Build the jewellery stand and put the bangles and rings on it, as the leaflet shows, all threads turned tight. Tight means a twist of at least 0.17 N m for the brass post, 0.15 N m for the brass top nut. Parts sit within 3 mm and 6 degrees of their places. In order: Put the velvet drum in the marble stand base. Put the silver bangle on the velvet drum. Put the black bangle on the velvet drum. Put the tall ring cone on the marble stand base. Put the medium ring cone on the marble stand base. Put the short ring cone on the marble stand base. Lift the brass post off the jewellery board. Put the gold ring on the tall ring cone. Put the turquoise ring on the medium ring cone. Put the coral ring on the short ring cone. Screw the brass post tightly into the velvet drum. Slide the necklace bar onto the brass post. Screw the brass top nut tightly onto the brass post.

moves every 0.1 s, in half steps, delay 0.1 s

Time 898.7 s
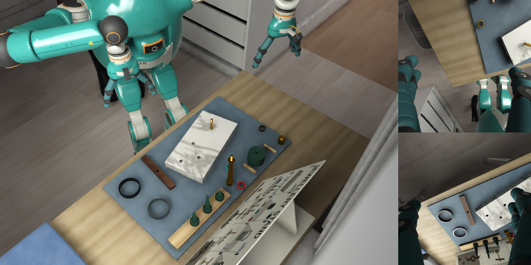C551 R442691446499600500591501541126t500425646i512574647m488574647e370644445 L558680476500600501409500458126t500575645i512426647m488426647e567633548

hold
R500494500 L500494500
R500480500e504508493 L499478502e506506497
R499462502498500499500e507506492 L499460502498500499500e510502494
R499450502e507490495 L499450502e507488495
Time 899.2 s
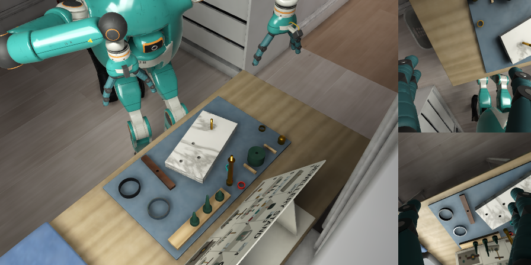C551 R442687446500600500591500541126t500425646i512574647m488574647e370645445 L558677476500600500409500459126t500575645i512426647m488426647e567634548

R499442502498500499500e509478501 L499442502498500499500e501478494
R501444503e509470505 L499442502e498470496
R500452500e505466507 L499452502e494464499
R500458500e504468509 L499458502e493466500
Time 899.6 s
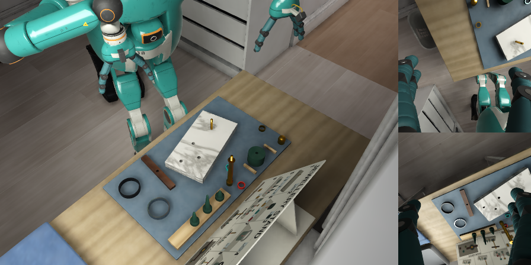C551 R442673446500600499591500541126t500425646i512574647m488574647e372638446 L557663476501600499409500458126t500575645i512426647m488426647e567627547

R500464500e503470511 L500464500500500500500e493468500
R500464500498500499500e501470514 L500466500e490468501
R500464500e504472516 L500464500e487468499
R501474498502500501500e505478519 L501474498502500501500e485474498
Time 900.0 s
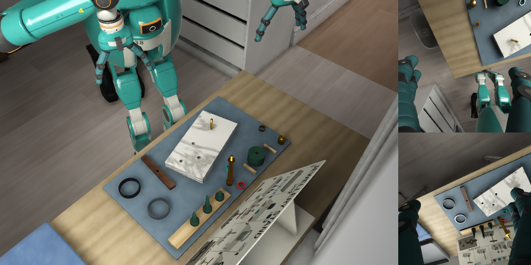C551 R442666446501600498591500541126t500425646i512574647m488574647e372633448 L557655476501600499409500458126t500575645i512426647m488426647e566622547

R501492498503500502500e506490517 L502496497503500502500e484484495
R502508497503500502500e507508508 L503512495503500502500e492502493
Re505514499 L502514497e500512493
hold
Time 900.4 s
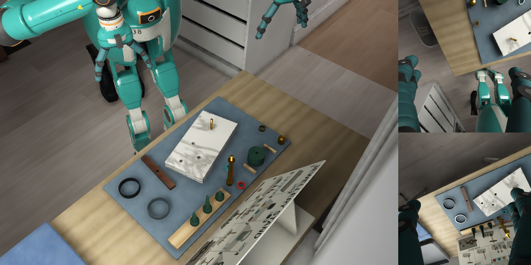C551 R442666446499600501591500541126t500425646i512574647m488574647e374632451 L558655476499600501409500458126t500575645i512426647m488426647e563620546

hold
hold
hold
B503497504
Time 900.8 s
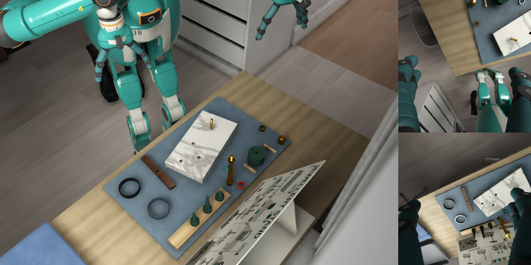C551 R442665446499600500591500541126t500425646i512574647m488574647e374632450 L558654476500600501409500458126t500575645i512426647m488426647e563619546

B507491509
B512486514
B516481519
B520477524
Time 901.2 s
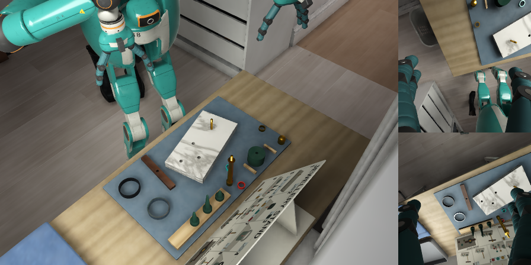C551 R444665440499600500590501544126t500425646i512574647m488574647e375632442 L558654474500600500411500455126t500575645i512426647m488426647e561619544

B524473528
B526470531
B528468534
B530466536
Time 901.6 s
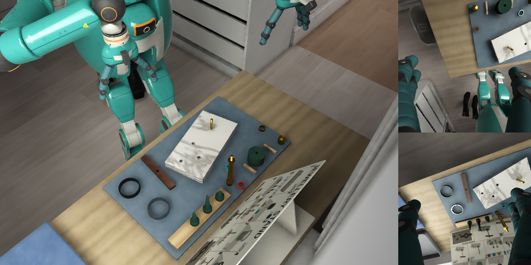C551 R448665428499600500586501551126t500425646i512574647m488574647e378632427 L559654471500600500415500448126t500575645i512426647m488426647e557619542

B531465537
B531465537
B531466536
B529467534
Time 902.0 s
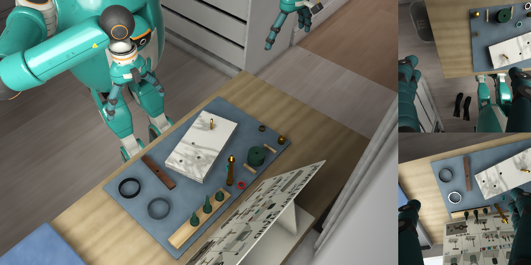C551 R455665411499600500579501561126t500425646i512574647m488574647e386632403 L561654467500600500421500439126t500575645i512426647m488426647e551619537

B527469532
B524472530
B521476526
B518480521
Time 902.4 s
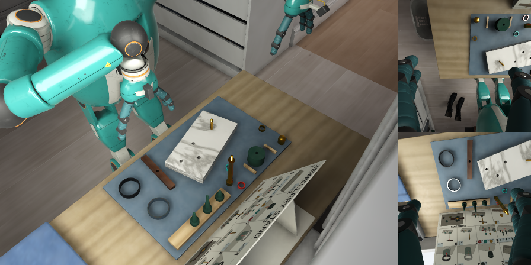C551 R463665397499600500573500568126t500425646i512574647m488574647e395632382 L562654463500600500427500431126t500575645i512426647m488426647e546619532

B514484517
B509489511
B505494506
hold
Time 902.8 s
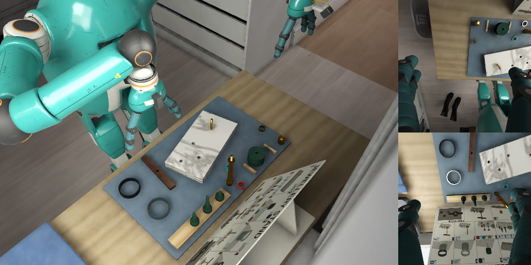C551 R467665391499600500570500571126t500425646i512574647m488574647e402632370 L564654461500600501431500428126t500575645i512426647m488426647e543619529

hold
hold
hold
hold
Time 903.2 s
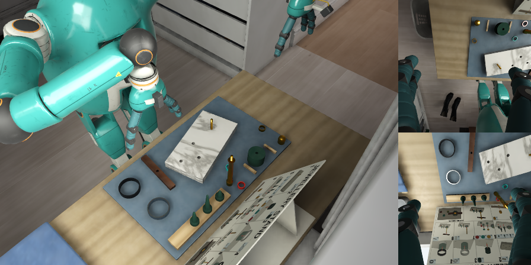C551 R468665392499600500570500572126t500425646i512574647m488574647e402632370 L564654462500600500431500428126t500575645i512426647m488426647e543619529

E497508
E491530
E483554
E480566
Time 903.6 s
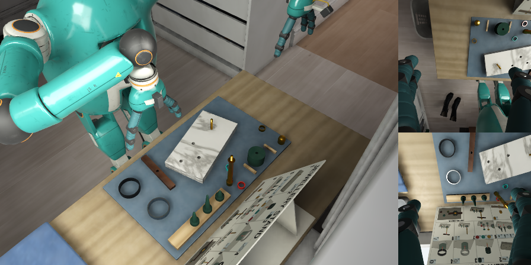C551 R467665392499600500570500571126t500425646i512574647m488574647e402632370 L564654462500600500431500428126t500575645i512426647m488426647e543619529

E483554
hold
hold
hold
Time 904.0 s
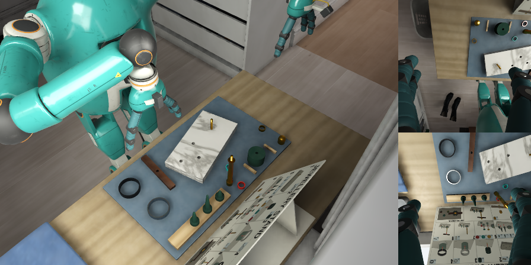C551 R467665392499600500570500571126t500425646i512574647m488574647e402632370 L564654462500600500431500428126t500575645i512426647m488426647e543619529

hold
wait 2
L499498499t500499500i500501500m500501500
L495492491500498500500t500491500i500509500m500509500e496488493
L489492480500492500500t500488500i500512500m500512500e493480484
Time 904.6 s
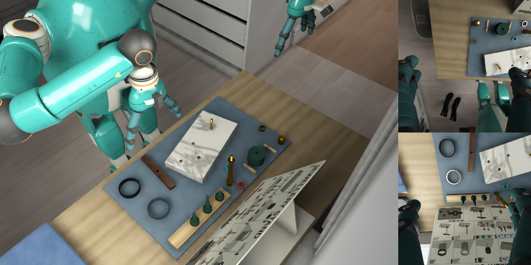C551 R468665392499600500570501571126t500425646i512574647m488574647e402632370 L563653461499600500431500428126t500573646i512429647m488429647e543618528

L482522464500474500500t500489500i500511500m500511500e496494482
L476562454500456500500t500492500i500511500m500511500
L473588448500444500500t500493500i500511500m500511500
L473596446500436500500t500494500i500511500m500511500
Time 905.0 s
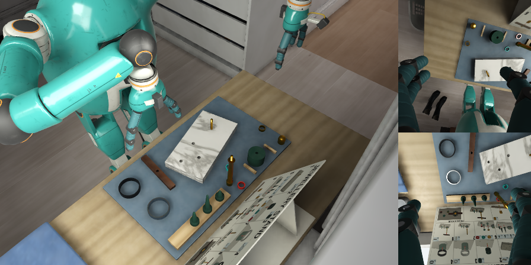C551 R468665391499600500570500571126t500425646i512574647m488574647e402632370 L558664452500600501455500411098t500560646i512444647m488444647e543620523

L470602443500434500500t500494500i500511500m500511500
L470602443499436499500t500494500i500511500m500511500
L470602443499434499500t500493500i500511500m500511500
L470602446500434500500t500492500i500504500m500504500
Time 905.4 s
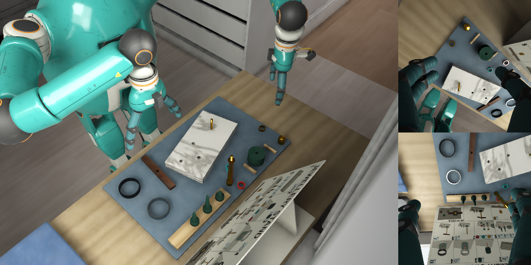C551 R467665392499600500570501571126t500425646i512574647m488574647e402632370 L552684441500600501497501400081t500553646i512455647m488455647e543627516

L469602444500434500500t500491500i500505500m500505500
L472602444499436499500t500491500
L473598448499438499500t500501500i500501500m500501500
L476594454500442500500t500495499i500508499m500508499
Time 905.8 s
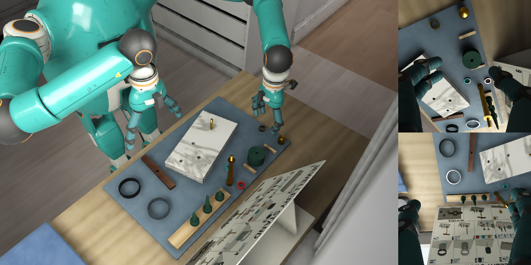C551 R467665392499600500570501571126t500425646i512574647m488574647e402632370 L546707429500600501544501410065t500543646i512461647m488461647e541638504

L482582467499450501500t500497500i500501500m500501500
L488568479499460499500
L495550489499476499500t500497500i500498500m500498500
L499534496
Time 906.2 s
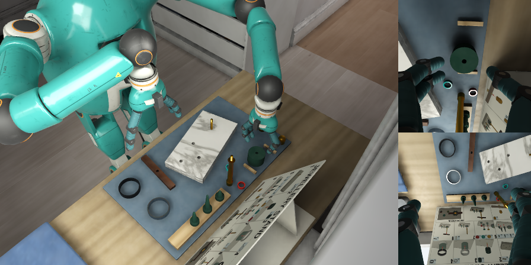C551 R467665392499600500570501572126t500425646i512574647m488574647e402632370 L542725422500600500573500431061t500541646i512462647m488462647e536650494

L500518500500498500500
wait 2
L500500500
L500502500
L499512499
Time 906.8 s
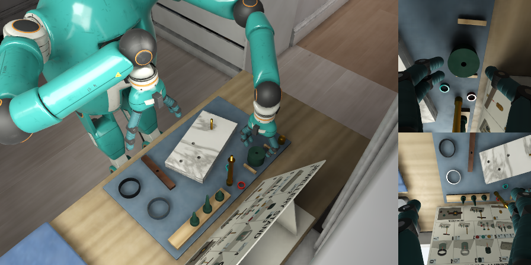C551 R467665392499600500570500572126t500425646i512574647m488574647e402632370 L542727422500600500573500432060t500539646i512462647m488462647e535651494

L496524498
L496534498
L499536499
L500530500
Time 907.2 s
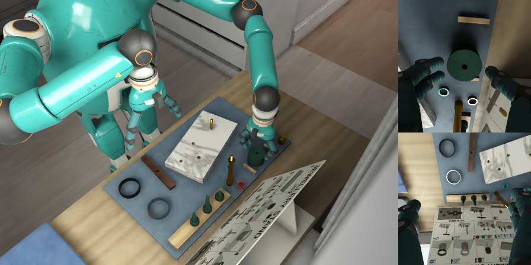C551 R467665392499600500570500571126t500425646i512574647m488574647e402632370 L541733422500600500573500432060t500539646i512462647m488462647e534655493

L500520500
hold
L500502500
hold
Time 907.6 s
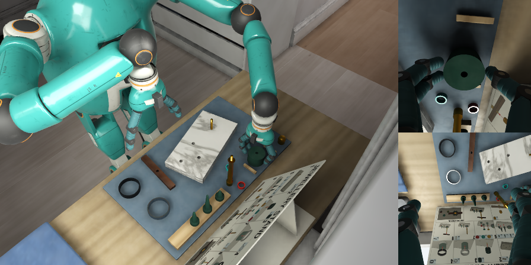C551 R467665392499600500570500571126t500425646i512574647m488574647e402632370 L541736422500600500573500432060t500539646i512462647m488462647e534656492

hold
L500500500500502500500t500492500i500505500m500505500
Lt500490500
Lt500495500i500505500m500505500
Li500505500m500505500
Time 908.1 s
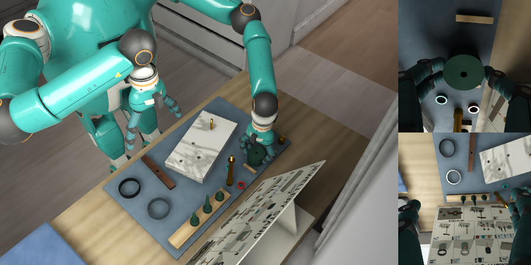C551 R467665392499600500570500571126t500425646i512574647m488574647e402632370 L541736422500600500573500431050t500533646i512465647m488466647e534656492

Lt500501500i500501500m500505500
Lt500499500m500501500
Lt500485496i500509498m500508498
L500496500t500473491i500519495m500517495
L497480503t500465486i500526492m500525492
L493462507t500468487m500526492
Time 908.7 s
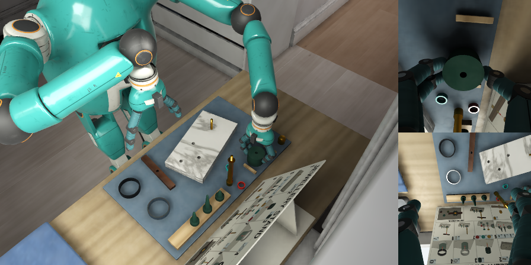C551 R467665392499600500570500571126t500425646i512574647m488574647e402632370 L541736422500600500573500431045t500531645i512468646m488468646e534656492

L478446518t500468487i500526492
L458440532t500469488i500525493
L440440547t500470489m500525493
L428444558
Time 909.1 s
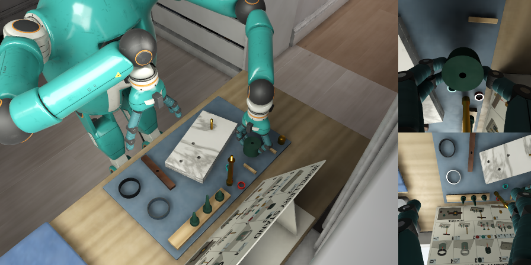C551 R467665391499600500570500572126t500425646i512574647m488574647e402632370 L536726426500600500573500431044t500530645i512468646m488468646e538650498

L422448563
L422452563t500471489i500524494
L425456561m500524493
L431462555
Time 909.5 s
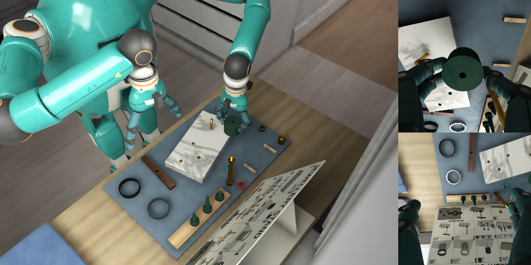C551 R467665392499600500570500572126t500425646i512574647m488574647e402632370 L518713441500600500573500431044t500530645i512468646m488468646e543640511

L441482545503500500500t500472490
L454504536
L473518521
L490524510
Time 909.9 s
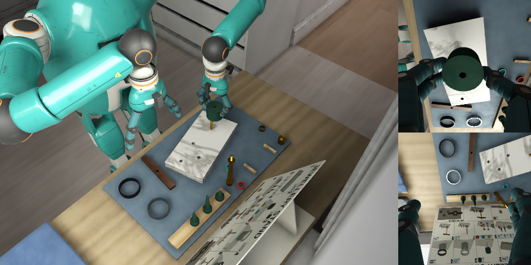C551 R467665392499600500570500571126t500425646i512574647m488574647e402632370 L506710450501600501573500431044t500530645i512468646m488469646e544640513

L499518501
hold
hold
hold
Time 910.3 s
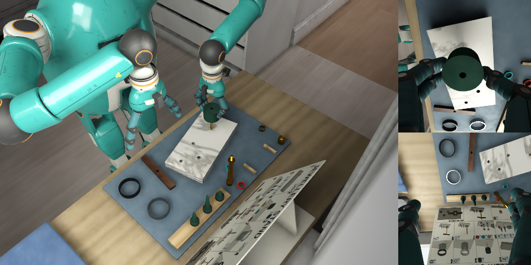C551 R467665392499600500570500572126t500425646i512574647m488574647e402632370 L506713451500600501573500431044t500530645i512468646m488469646e544641513

L500500500
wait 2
L500502500
L500506500500500503500
L500510497501500504500
L501510499
L500508500
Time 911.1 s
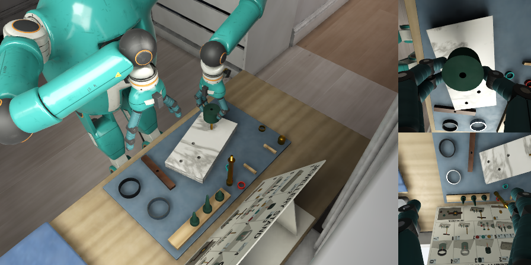C551 R467665392499600500570500572126t500425646i512574647m488574647e402632370 L506714451499600501573502431044t500530645i512468646m488469646e544642513

L500506500
L500506500
L500508500
L500508500
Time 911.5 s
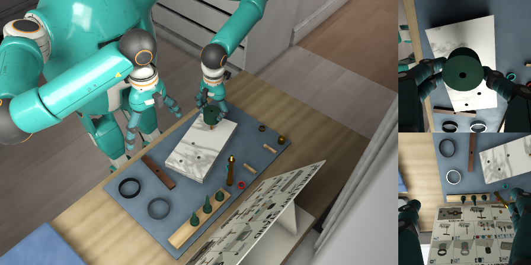C551 R467665392499600500570500572126t500425646i512574647m488574647e402632370 L506716451498600502573502431044t500530645i512468646m488469646e544643513

L500508500
L500506500
hold
hold
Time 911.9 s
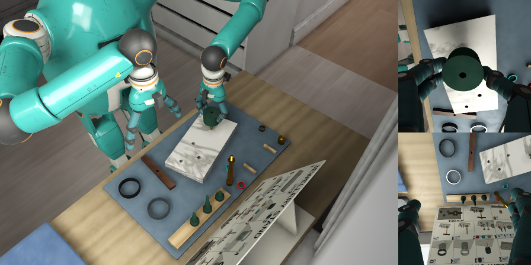C551 R467665392499600500570500571126t500425646i512574647m488574647e402632370 L506718451498600502573502431044t500530645i512468646m488469646e544644513

L500512500
L500524500
L500532500
L500534500
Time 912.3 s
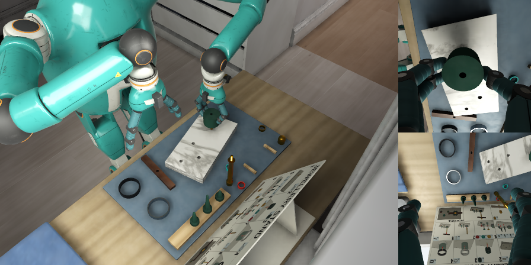C551 R467665392499600500570500571126t500425646i512574647m488574647e402632370 L506720451498600502573502431044t500530645i512468646m488469646e543646513

L500532500
L500526500
L500520500
L500514500
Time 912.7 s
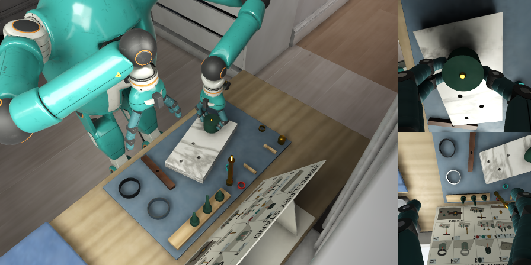C551 R467665392499600500570500571126t500425646i512574647m488574647e402632370 L506727451498600502573502431044t500530645i512468646m488469646e543650512

hold
L500502500
hold
hold
R499500493500494500500t500508500i500492500m500492500 Lt500486497i500512498m500512498
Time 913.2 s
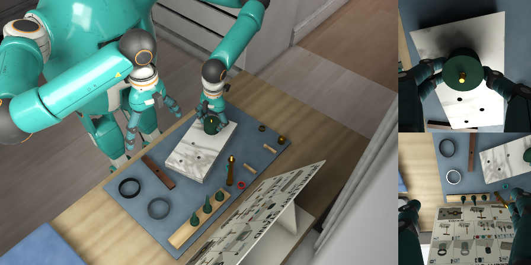C551 R467665392499600500570500571126t500425646i512574647m488574647e402632370 L506729451498600502573502431044t500530645i512468646m488469646e543651512

R496508487500484500500t500512500i500488500m500488500e487490498 L500502500500498500500t500499500i500501500m500501500
R495548480500460500500t500511500i500489500m500489500e470488495 L500500500t500501500i500499500m500499500
R493590476500436500500t500509499i500490499m500490499e468512492 L500496500t500502500i500497500m500497500
R492614472500422500500t500507500i500489500m500489500e472544491 L501480501t500503500i500497500m500497500
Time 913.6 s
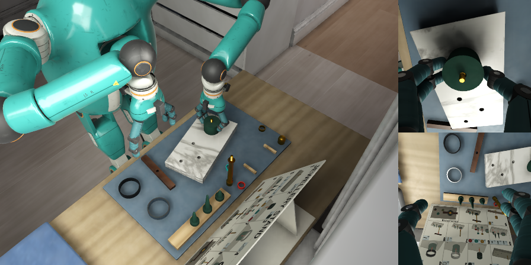C551 R467672388499600500552501585108t500437646i512562647m488562647e398630370 L506729451498600502573502432048t500532645i512466646m488467647e543651512

R492624472499414499500t500506500i500489500m500489500e475560491 L506458506t500506500i500495500m500495500
R492628472499410499500t500506500i500488500m500488500e478562494 L519440520t500506500i500497500
R492628472499410499500t500507500i500490500m500490500e482560498 L535432536m500498500
R494622473499412499500t500507500i500496500m500496500e484564501 L553428552
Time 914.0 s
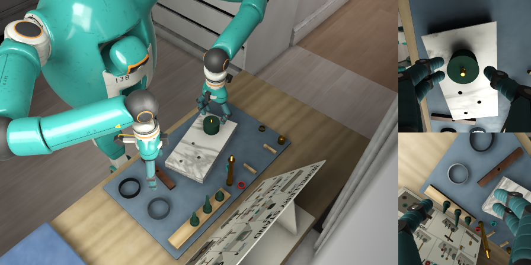C551 R465699382499600500490500600087t500445646i512548647m488548647e393642368 L509719454498600501573502432058t500538645i512462646m488462647e544646515

R495618477497418500500t500508500i500497500m500497500 L564432564500500500500
R495606483499428501500t500499500i500499500m500499500 L569436569
R496582487499442499500t500505500i500491499m500491499 L571434568499502499500
R496562493499464499500t500501500i500499500m500499500 L571436571
